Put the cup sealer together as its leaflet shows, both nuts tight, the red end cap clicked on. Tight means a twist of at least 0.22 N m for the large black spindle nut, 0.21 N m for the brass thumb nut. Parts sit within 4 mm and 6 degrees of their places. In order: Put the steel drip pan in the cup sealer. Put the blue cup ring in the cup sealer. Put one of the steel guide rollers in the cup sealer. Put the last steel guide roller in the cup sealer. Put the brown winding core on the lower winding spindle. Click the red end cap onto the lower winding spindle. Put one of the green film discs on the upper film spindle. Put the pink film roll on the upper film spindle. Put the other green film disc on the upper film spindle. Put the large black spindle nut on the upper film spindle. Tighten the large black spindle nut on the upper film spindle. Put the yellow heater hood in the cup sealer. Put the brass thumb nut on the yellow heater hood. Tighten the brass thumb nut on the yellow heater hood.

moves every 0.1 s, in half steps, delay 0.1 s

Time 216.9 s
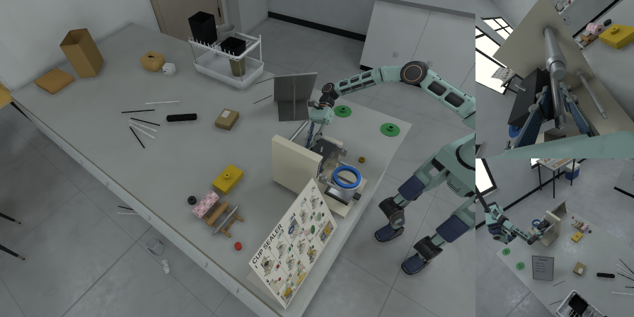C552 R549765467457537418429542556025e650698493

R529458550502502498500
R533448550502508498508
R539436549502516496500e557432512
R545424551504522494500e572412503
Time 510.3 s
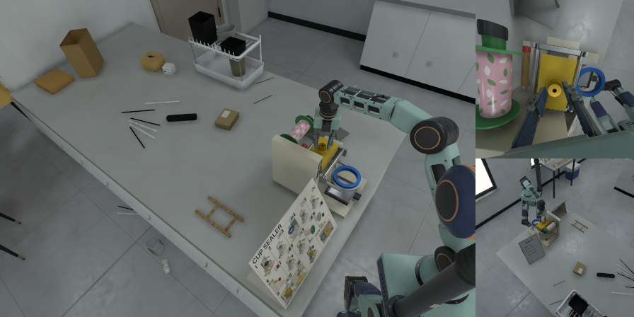C552 R556746448500600499597499476039e609663379

R500500500500500500500
hold
R500500500500508500500
R500500500500546500500
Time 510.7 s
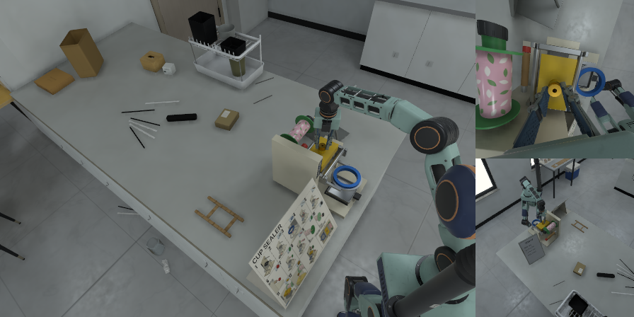C552 R556746448500600499597499475029e608663379

R500500500500588500500
R500500500500606500500
R502500500500608500500
R502500500500610500500
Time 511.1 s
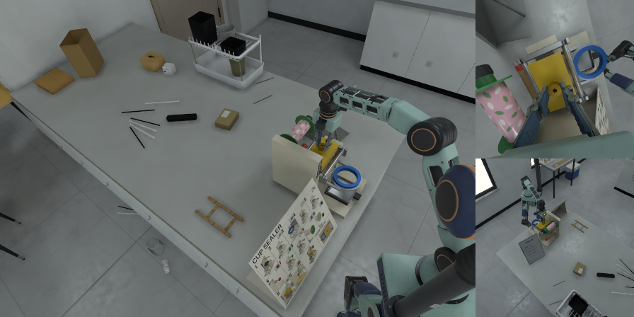C552 R556746448500600499562499421029e606662378

R502500500500608498500
R502500500500608498500
R502500500500610498500
R502500500500610498500
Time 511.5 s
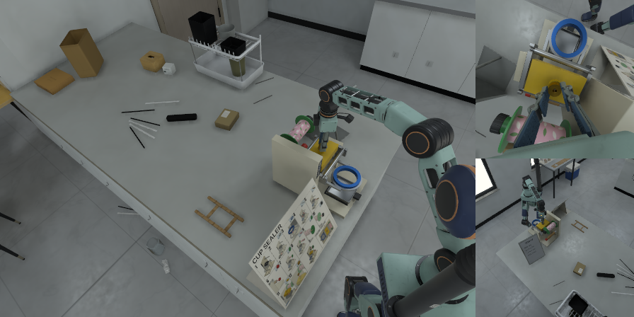C552 R556746448500600499494499400029e602661376

R502500498500610498500
R502500498500610498500
R502500498500612498500
R502500498500610498500
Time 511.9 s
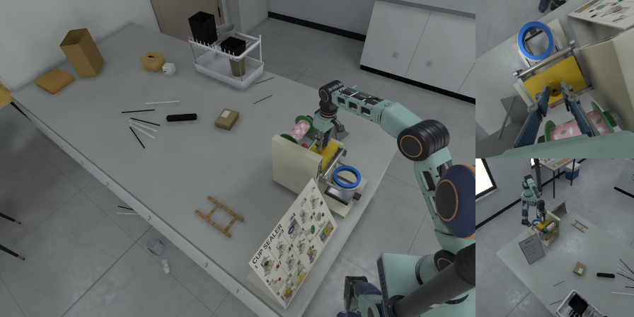C552 R556746448500600499416499446029e598660373

R500500498500608498500
R500500498500608498500
R500500498500610498500
R500500498500610498500
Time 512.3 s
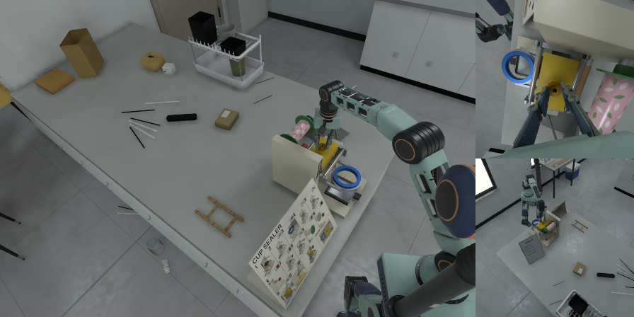C552 R556746448500600499403500526029e594660371

R500500498500610498500
R500500498500608498500
R500500498500608498500
R500500498500610498500
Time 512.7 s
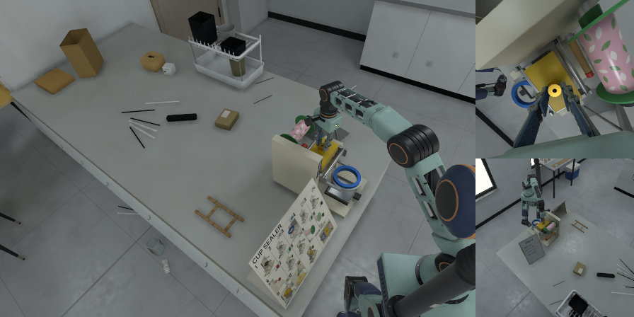C552 R556746448500600499455501589029e590660369

R500500498500610498500
R500500498500608500500
R500500500500608500500
R500500500500608498500
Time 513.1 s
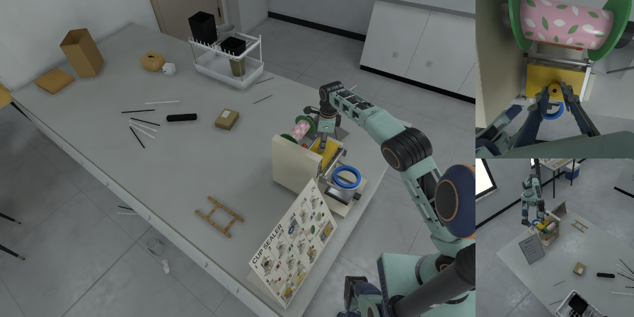C552 R556746448500600499536501593029e585661367

R500500500500600498500e473510490
R500500500500564500500
hold
hold
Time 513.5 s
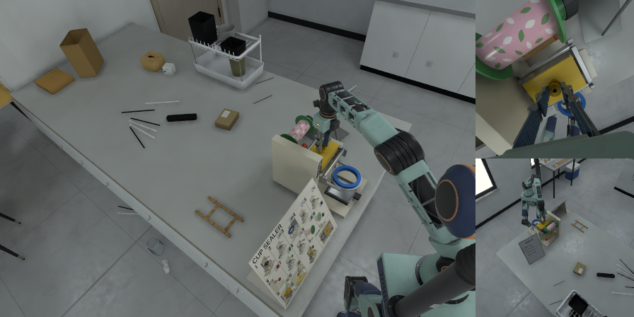C552 R556746448500600499581501558029e581663366

hold
R500500500500500500510
hold
hold
hold
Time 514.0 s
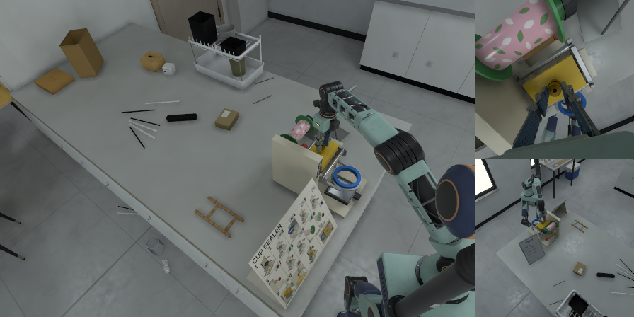C552 R556746448500600499582501557036e581663366

R500500500500474500500
R500500500500432500500
R500500500500402500500
R502500500500392500500
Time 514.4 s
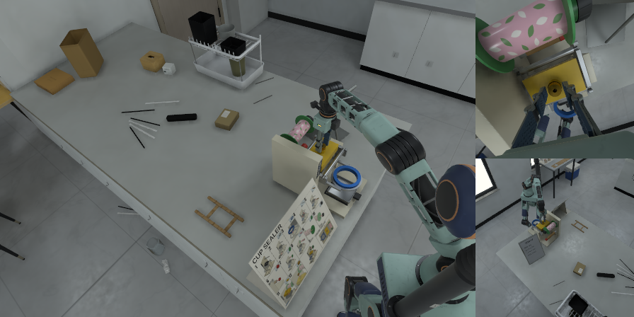C552 R556746448500600499566501575039e582662366

R500500500500390500500
R500500500500390500500
R500500500498392500500
R500500500498392500500
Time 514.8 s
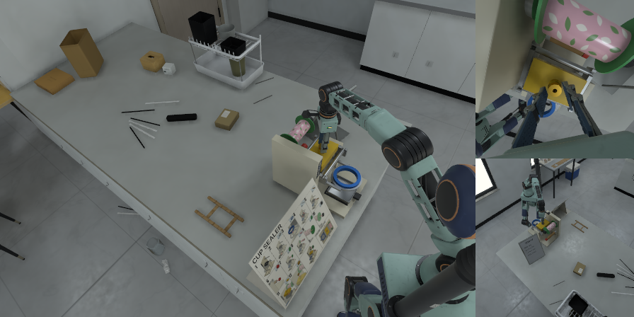C552 R556746448501600499489501599039e586660368

R500500500500390502500
R500498500500392502500
R500498500498394500500
R500502500498392500500
